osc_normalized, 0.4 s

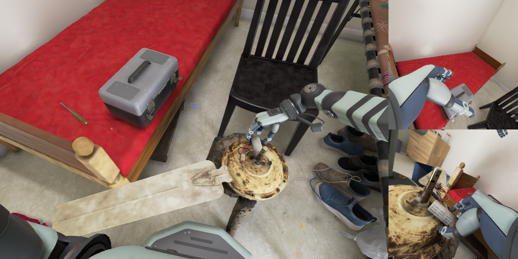R 486 -125 123, -37 19 -91, -13 96 25, 29, tips 12 11 104, 12 67 105, 5 37 62, -9 34 55. L 418 378 562, 70 -58 -41, -54 -81 21, 81, tips 13 10 103, 18 -89 104, 3 -89 105, -11 -90 102. Camera 123 13 670, 55 10 -83, 18 -98 0

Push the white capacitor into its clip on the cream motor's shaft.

[0.000, 0.000, 0.000, 0.000, 0.000, 0.000, 0.74, 0.000, 0.061, 0.000, 0.000, -0.063, 0.000, 0.000, 0.000, 0.000, 0.000, 0.000, 0.000, 0.000, 0.000, 0.000, 0.000, 0.000, 0.000, -1.00, 0.000, 0.000, 0.000, 0.000, 0.000, 0.000, 0.000, 0.000, 0.000, 0.000, 0.000, 0.000]
